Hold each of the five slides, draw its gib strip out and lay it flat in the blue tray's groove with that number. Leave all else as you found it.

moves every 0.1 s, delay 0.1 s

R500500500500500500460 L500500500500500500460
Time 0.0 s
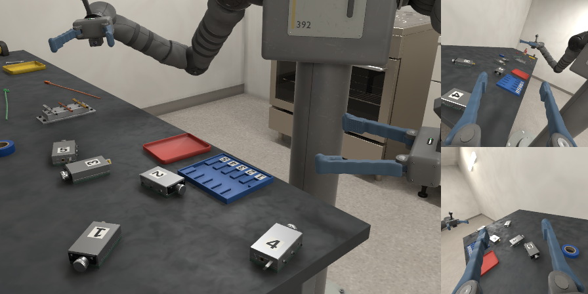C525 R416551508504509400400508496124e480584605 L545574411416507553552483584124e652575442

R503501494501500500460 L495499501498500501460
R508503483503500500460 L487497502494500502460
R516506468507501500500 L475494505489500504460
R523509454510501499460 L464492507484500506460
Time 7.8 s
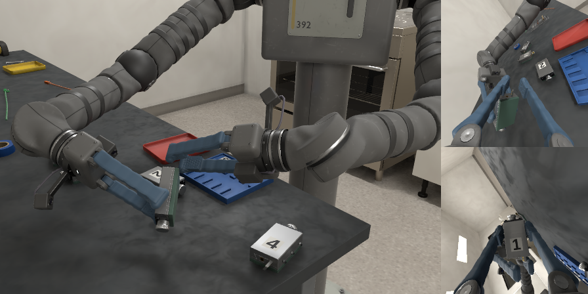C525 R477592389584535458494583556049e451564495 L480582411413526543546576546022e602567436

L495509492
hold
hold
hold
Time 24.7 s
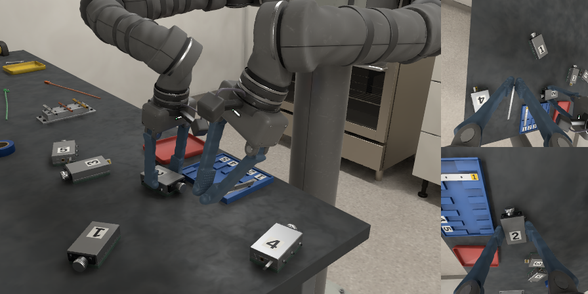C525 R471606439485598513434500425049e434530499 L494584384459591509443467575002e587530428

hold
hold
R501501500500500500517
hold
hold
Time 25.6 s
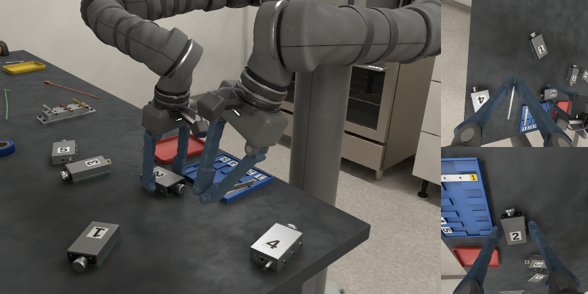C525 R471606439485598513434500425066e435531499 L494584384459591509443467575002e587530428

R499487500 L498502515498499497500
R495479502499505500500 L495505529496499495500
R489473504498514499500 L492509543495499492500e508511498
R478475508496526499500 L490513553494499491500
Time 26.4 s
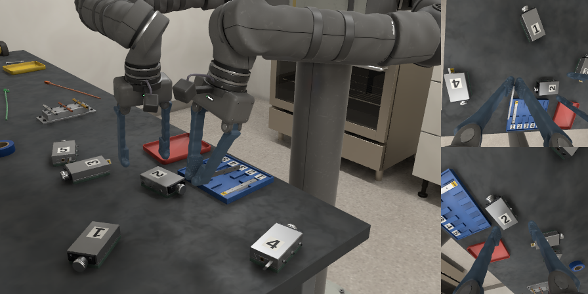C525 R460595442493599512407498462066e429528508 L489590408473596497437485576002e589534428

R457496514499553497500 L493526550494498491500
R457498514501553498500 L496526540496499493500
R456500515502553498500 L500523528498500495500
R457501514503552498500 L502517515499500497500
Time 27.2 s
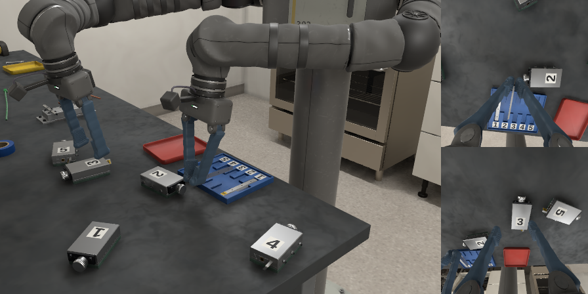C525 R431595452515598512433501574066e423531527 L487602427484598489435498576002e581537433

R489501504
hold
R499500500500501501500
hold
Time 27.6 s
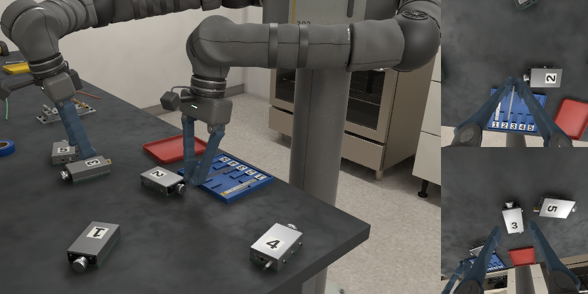C525 R427595453518598511446500584066e422532529 L487602427484598489435498576002e581537433

hold
R500507500 L506503506
R500514500 L512507512
R501523500 L518512518499500500500e517514494
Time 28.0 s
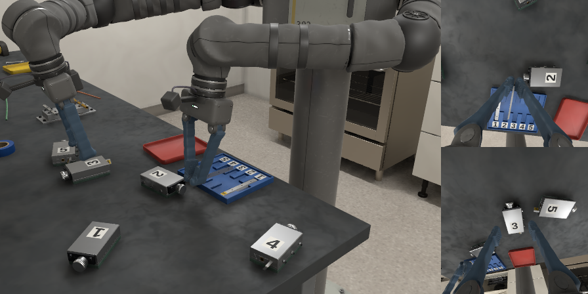C525 R427596453517598511446500584066e422532529 L488602428484598489435498576002e581537433

R501527500 L518513518
R501524500 L513511514
R500518500 L507507507500499500500
L503504503
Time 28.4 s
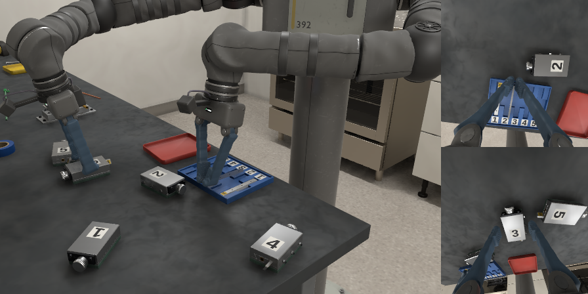C525 R427604453517598512446500584066e423535529 L493606433484598488435498576002e587541431

hold
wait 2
R500501500500500500460 L500500500500500500516
R500501500500500500460
R500500500500500500460
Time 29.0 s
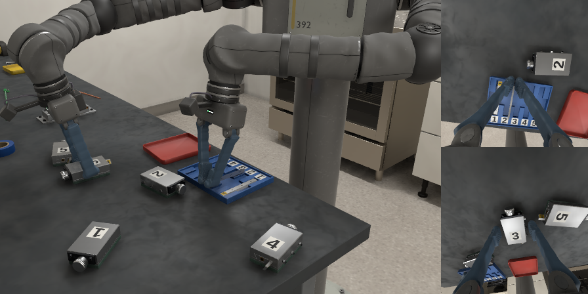C525 R427606453517598511446500584066e423536529 L494607434484598488434498575002e587542431

R500500500500500500460
R500500500500500500460
R500500500500500500490
R501495500500500500490 L500495500
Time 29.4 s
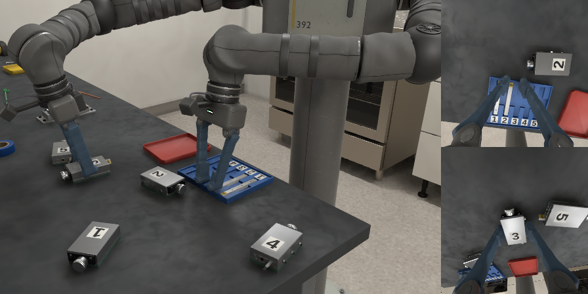C525 R427606453517598511446500584049e423536529 L494607434484598488434498575022e587542431

R501487500500500500490 L500486500
R507477496500505500500 L500476498500496501500
R517468489500514500500 L500470494500489501500
R532466480500527499500 L500471487499478503500e499477496
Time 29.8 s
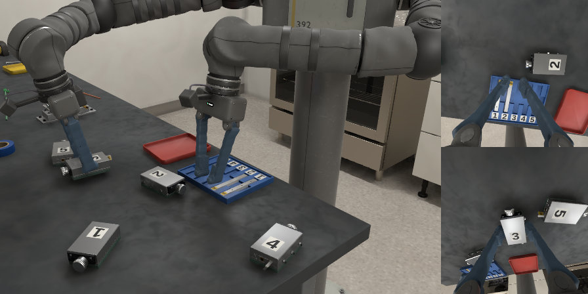C525 R429602453518598511449500586049e423536529 L494602433484598488433498574022e587540430

R546471471501539499500 L500478481499466505500e498476496
R556479466502547498500e508518481 L500485477498458507500e498479497
R562485463503551496500e512525477 L500490475498454508500e498481498
R563490462503552494500e514529475 L500491474498453510500e497481499
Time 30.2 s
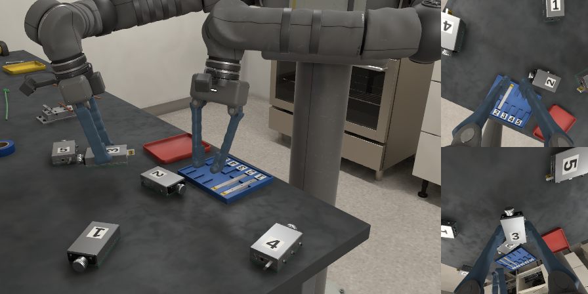C525 R444594443521598503490499600049e424537525 L494595427484597480410494543022e587533429

R563493462504552493500 L500492474498452512500e497483499
R562496463505551492500 L500493474498453513500e497484500
R559499465505549491500 L499495474497453514500e496484501
R549500471504540492500 L499495474497455515500e496483501
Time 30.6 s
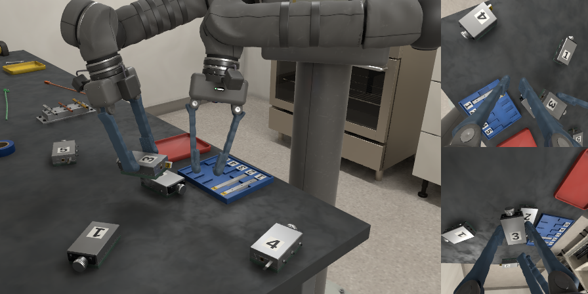C525 R465593430527596493548493587049e430547516 L494592418486594470402482490022e586527429

R534500480503528494500 L500496476497457516500e497487501
R519498488502516496500 L500497480498465514500e498493501
R508498495 L500498486498475510500e498496501
L500499492499486506500e499497501
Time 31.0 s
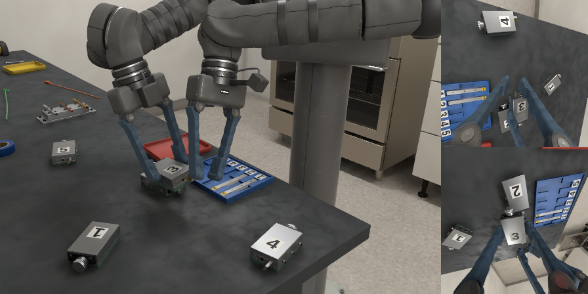C525 R476593423530594487573486567049e435555510 L493591411487591460422466448022e585522429

hold
hold
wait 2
L496502504
L492505508500499500500
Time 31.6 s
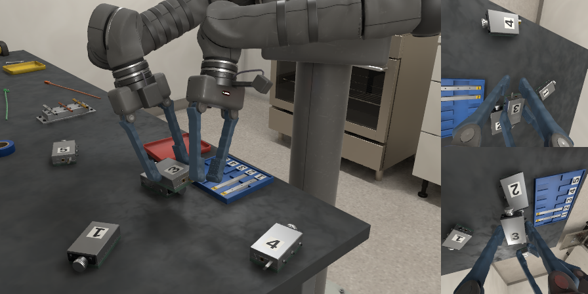C525 R476593423531594487574485566049e436555510 L493591409487590458428462442022e584522429

L489508511500499501500
L489508511
L492505507500499501500
hold
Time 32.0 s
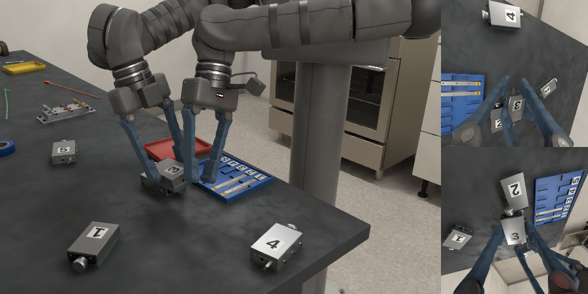C525 R476593423531594487573485566049e436555510 L490593412487590458428462442022e581523431

hold
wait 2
L500500500500500500478
hold
hold
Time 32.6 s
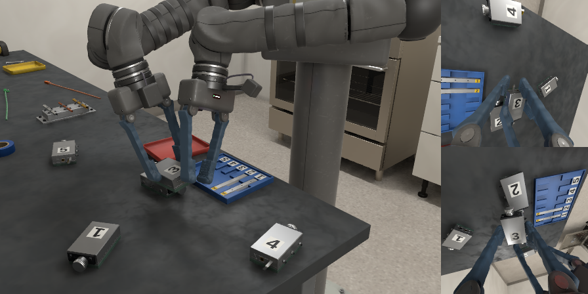C525 R476593423531594487573485566049e436555510 L489594413487590458429462441022e580524431

hold
hold
hold
L502500499
L505499496
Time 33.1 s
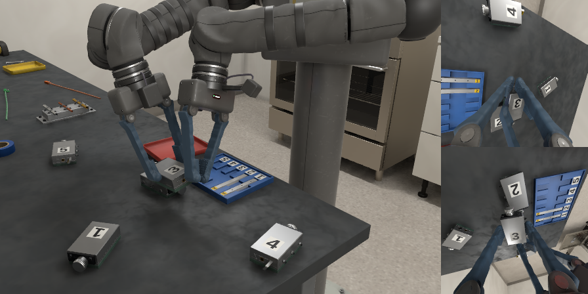C525 R476593423531594487573485566049e436555510 L489594413487590458429462441002e580524431

L510499489
L516498483
L521497477
L524496474
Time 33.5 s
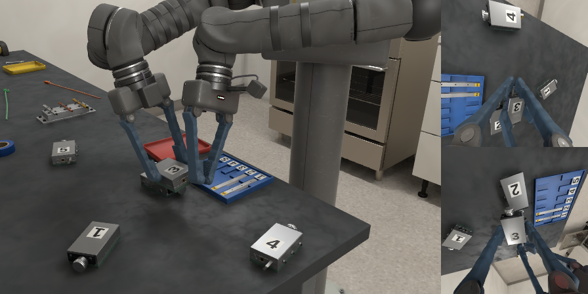C525 R476593423531594487573485566049e436555510 L492593410487590458429462441002e583523430

L525496472
L526496472
L525496473500502499500
R499497501500499500500 L522496477500504498500
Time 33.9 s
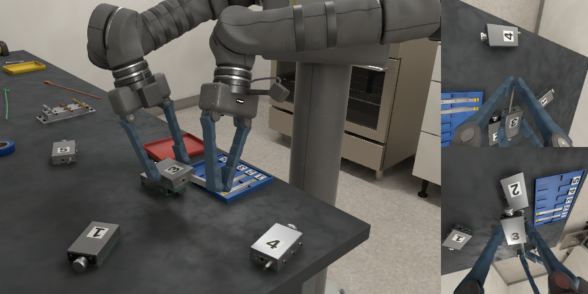C525 R476593423531594487573485566049e436555510 L500592401487590458429462441002e591523426

R491497505499494501500 L512497489500512495500
R479496513498484503500 L499498506501523490500
R464495522496472506500 L485500524502536486500
R450494530495460508500 L475501538503545483500
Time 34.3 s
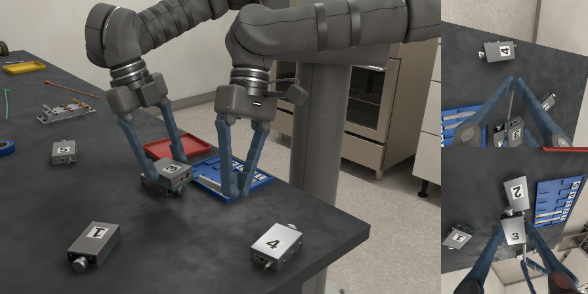C525 R474593425530595488569487571049e435554511 L505591396486591460421466450002e597521424

R441496536495452508500 L470503544503550483500
R437498538495448507500 L468505547503552484500
R436502539496447506500 L467507547503553486500
R436505539496447505500 L467510548503554488500
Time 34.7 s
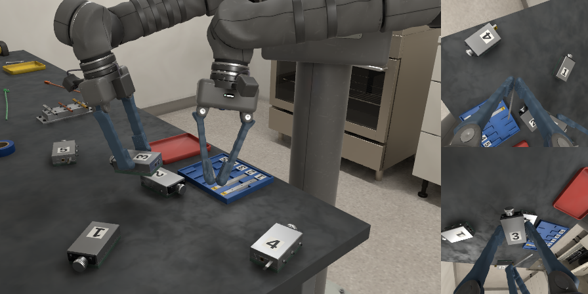C525 R456592436526597497526496596049e427543519 L496592409486595471401485499002e588518427

R438509537497449504500 L469513547503553490500
R443514535498452503500 L473517544502550492500
R455520527499462502500 L480519537502541494500
R470526518500474501500 L488519526501528497500
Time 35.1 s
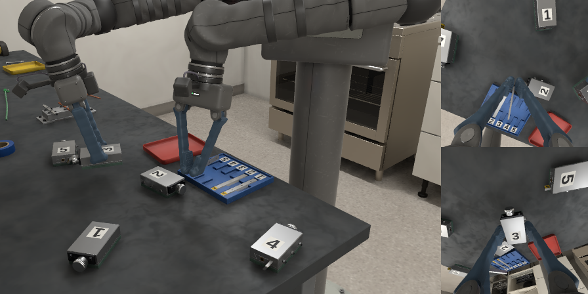C525 R435596448520598507467500594049e423535527 L485596425485597483418497557002e578518433

R485525509500486500500 L495515516501515499500
R494520504
R499511501 L501504503
hold
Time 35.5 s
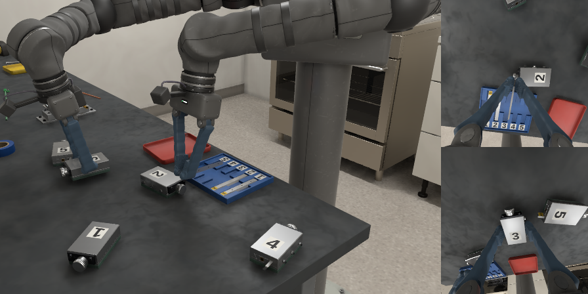C525 R427605453517598511446500584049e423536529 L482602432484598489434498575002e575521435

hold
hold
R500498500
hold
R500501500500500500527
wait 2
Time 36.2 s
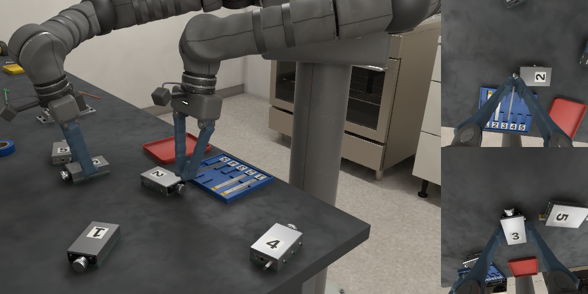C525 R427606453517598511446500584049e423537529 L483602432484598489434498575002e575521435

hold
hold
hold
R500499500 L501500501
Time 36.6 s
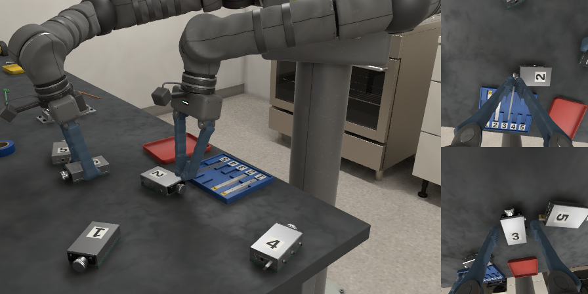C525 R427606453517598511446500584076e423537529 L483602432484598489434498575002e575521435

R500492500 L506503506
R499483501499499500500 L512507512
R496476505496493500500 L517511517500501500500
R492474510491486500500 L518513518
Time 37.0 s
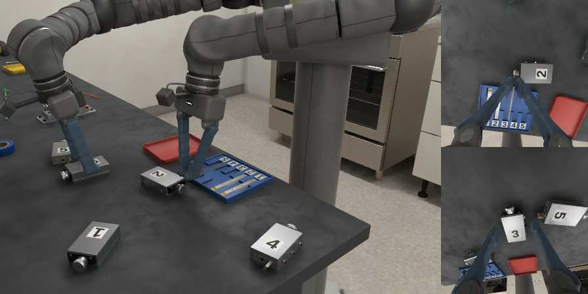C525 R427603453517598511445500584076e423536529 L485603434483598488434498575002e576521434

R486479517485475500500 L513511513
R482485522480466501500 L507507508
R478491526478460502500
R477494527477458504500 L501501501
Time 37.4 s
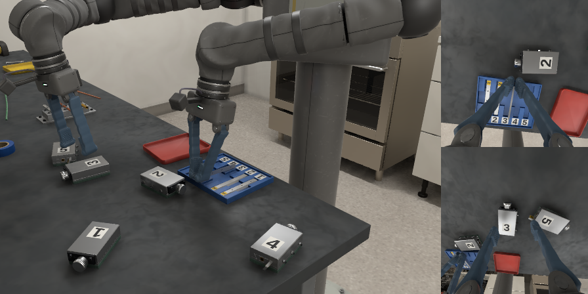C525 R423596459515599498423513563076e421531540 L489607439483598489435498576002e580523432

R477496528476458506500
R477497528476458509500
R476498528476459511500
R477499527478461512500
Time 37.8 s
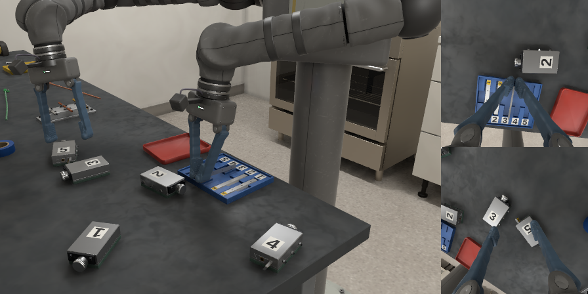C525 R415595468513597478402516514076e421524562 L489607439483598489435498576002e580523432

R480501523481467512500
R485501517485475510500 L500500500499500500500
R491501510491485507500
hold
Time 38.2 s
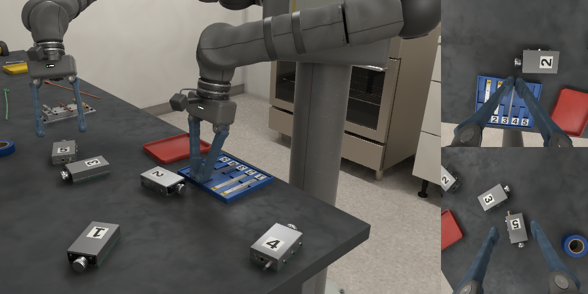C525 R409595475511592462403502475076e424516577 L489607439483598488435498576002e580523432

hold
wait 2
L500500500500500500516
hold
hold
